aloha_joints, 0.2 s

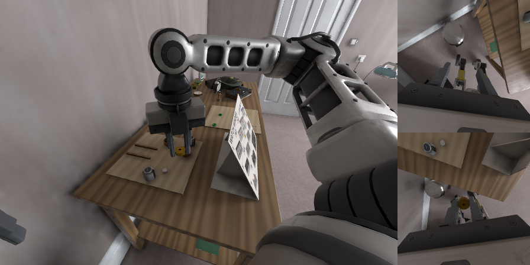R joints 112 49 -93 122 110 -94 94, 344 -164 1085, 0 0 -100, -34 -94 0, 26. L joints 116 49 -100 123 -71 89 -107, 344 163 1066, 0 0 -100, 1 -100 0, 61. Torso joints 432. Base. Head -36 36. Camera 111 -51 1321, 65 -48 -59, -59 -81 0
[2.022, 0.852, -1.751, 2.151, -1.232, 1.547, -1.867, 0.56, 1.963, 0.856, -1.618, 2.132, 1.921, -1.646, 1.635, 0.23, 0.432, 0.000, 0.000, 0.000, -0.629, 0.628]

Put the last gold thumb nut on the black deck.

[2.022, 0.852, -1.751, 2.152, -1.232, 1.547, -1.866, 0.56, 1.964, 0.857, -1.617, 2.133, 1.923, -1.648, 1.635, 0.00, 0.432, 0.000, 0.000, -0.122, -0.629, 0.628]
